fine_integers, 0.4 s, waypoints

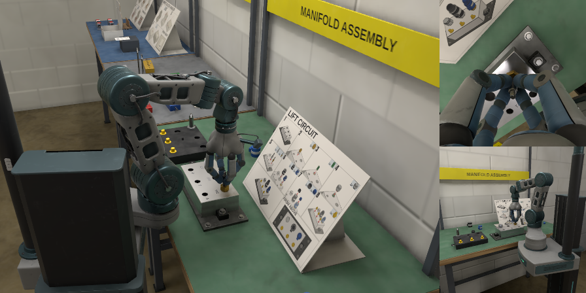R 109 -347 1014, -1 0 -100, -29 96 0, 10, tips 0 -14 158, 14 0 158, 0 15 158, -14 0 159. Base. Camera -922 -248 1701, 87 -7 -49, -7 -100 1
10942,-34701,101371,4532,-31030,14,1046,0,-1440,15778,1444,0,15848,0,1506,15788,-1443,0,15882,0,0,0

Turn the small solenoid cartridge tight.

10932,-34706,101306,-3276,-31259,64,0,0,220,14693,-1235,0,14051,0,-1089,14105,1299,0,13982,-10,-1,-5
